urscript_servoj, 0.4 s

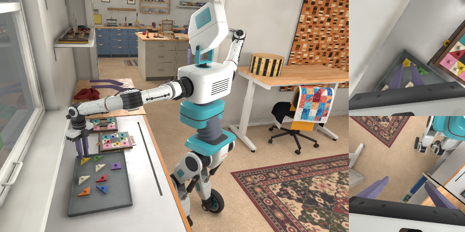R joints -14 136 34 95 -45 96 -152, 390 -326 381, 0 0 -100, 0 100 0, 128. L joints 52 101 -74 78 -78 71 -8, 271 682 49, 0 0 -100, 27 -96 0, 25. Torso joints 329. Base. Camera -742 1094 786, 61 -66 -44, -71 -70 5
servoj([-0.2416, 2.3656, 0.5881, 1.6638, -0.7794, 1.6838, -2.6609]) # right
rq_move(0) # right
servoj([0.9117, 1.7701, -1.2973, 1.3696, -1.3662, 1.2327, -0.1430]) # left
rq_move(206) # left
set_torso([0.329])
set_base([0.000, 0.000, 0.0000])

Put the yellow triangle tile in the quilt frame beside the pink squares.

servoj([0.8940, 1.7522, -1.3255, 1.3567, -1.3572, 1.1879, -0.1472]) # left
